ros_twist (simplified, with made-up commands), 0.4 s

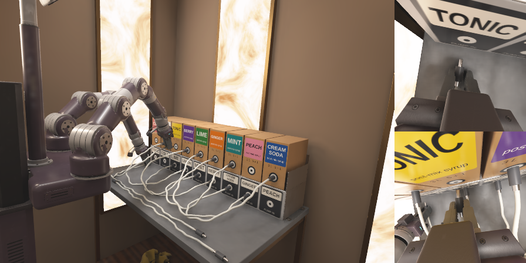R 596 106 175, 43 15 -89, -1 -98 -17, 16. L 585 318 17, 42 0 -91, 0 -100 0, 23. Base. Camera -201 -951 488, 69 71 -16, 72 -69 5

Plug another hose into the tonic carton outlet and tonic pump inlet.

right_twist: {linear: {x: 0.000, y: 0.000, z: 0.000}, angular: {x: 0.00, y: 0.00, z: 0.00}}
right_gripper: {position: 0.000}
left_twist: {linear: {x: -0.005, y: 0.000, z: -0.002}, angular: {x: 0.00, y: 0.00, z: 0.00}}
left_gripper: {position: 0.000}
cmd_vel: {linear: {x: 0.000, y: 0.000}, angular: {z: 0.000}}
